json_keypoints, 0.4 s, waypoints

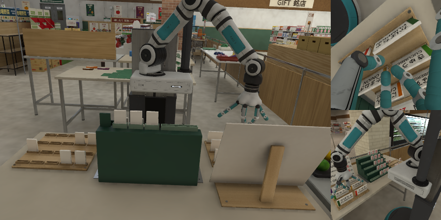R 361 449 121, 0 -1 -100, 100 0 0, 17, tips 0 -17 146, 108 -35 134, 10 14 147, -10 14 147, -113 -37 129. Base. Camera 1388 75 531, -94 1 -34, -1 100 4
{"arm": {"points": [361.2, 449.3, 241.0, 342.4, 448.5, 121.0, 379.8, 448.6, 121.0], "thumb": [0.0, -16.5, 146.4], "index": [107.8, -35.4, 133.6], "middle": [10.0, 13.5, 146.8], "ring": [-10.0, 13.5, 147.1], "little": [-112.6, -36.7, 129.4]}, "base": [0.0, 0.0, 0.000]}

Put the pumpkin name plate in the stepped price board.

{"arm": {"points": [346.9, 482.1, 179.0, 328.3, 482.4, 59.0, 365.3, 482.5, 59.0], "thumb": [0.0, -16.3, 146.4], "index": [110.7, -36.4, 130.9], "middle": [9.7, 13.5, 146.0], "ring": [-10.0, 13.5, 146.3], "little": [-113.0, -36.9, 129.2]}, "base": [-0.2, 0.4, 0.001]}
